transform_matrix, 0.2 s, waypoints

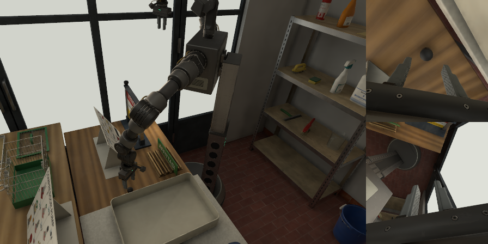R 376 -115 747, 0 0 -100, 97 -26 0, 29. L 280 603 89, 0 0 -100, 14 99 0, 60. Base. Camera -186 1386 1165, 19 -79 -59, -95 -29 7
right matrix: 0.261 0.965 0.002 0.376 0.965 -0.261 -0.001 -0.115 -0.001 0.002 -1.000 0.747; gripper: 0.029
left matrix: -0.990 0.143 0.003 0.280 0.143 0.990 0.002 0.603 -0.002 0.002 -1.000 0.089; gripper: 0.060
base: 0.000 0.000 0.000

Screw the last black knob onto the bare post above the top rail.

right matrix: 0.261 0.965 0.002 0.377 0.965 -0.261 -0.001 -0.114 -0.001 0.002 -1.000 0.747
left matrix: -0.990 0.144 -0.001 0.280 0.144 0.990 -0.001 0.602 0.001 -0.001 -1.000 0.070
base: 0.000 0.000 -0.001
